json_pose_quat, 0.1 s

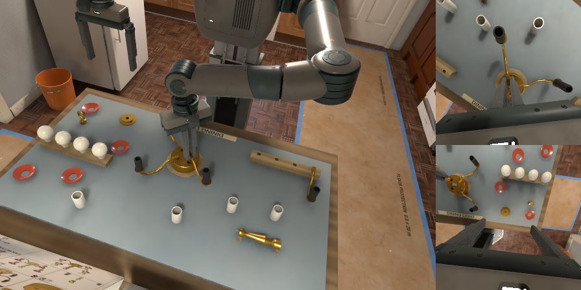R 445 -275 253, 0 0 -100, 0 -100 0, 128. L 569 26 91, 1 11 -99, 71 -70 -7, 10. Base. Camera 1111 212 757, -67 -13 -73, -30 95 10
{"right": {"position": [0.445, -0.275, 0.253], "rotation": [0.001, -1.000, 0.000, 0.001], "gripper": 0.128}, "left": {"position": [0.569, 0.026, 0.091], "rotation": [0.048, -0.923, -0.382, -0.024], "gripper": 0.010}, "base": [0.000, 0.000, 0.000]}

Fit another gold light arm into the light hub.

{"right": {"rotation": [0.001, -1.000, 0.000, 0.000]}, "left": {"position": [0.569, 0.027, 0.085], "rotation": [0.048, -0.923, -0.382, -0.025], "gripper": 0.000}}
